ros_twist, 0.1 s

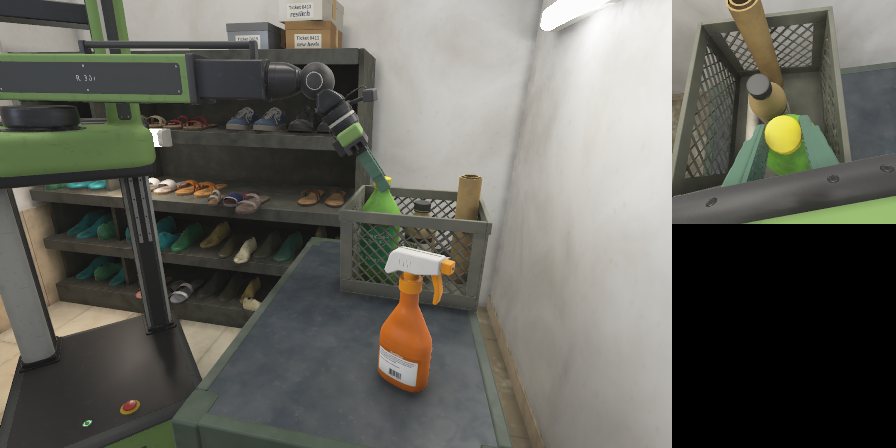R 539 618 248, 36 45 -82, 79 -62 0, 37. Camera 1139 105 425, -79 51 -33, 54 84 1

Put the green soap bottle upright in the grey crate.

twist: {linear: {x: 0.000, y: 0.000, z: 0.000}, angular: {x: 0.00, y: 0.00, z: 0.00}}
gripper: {position: 0.058}
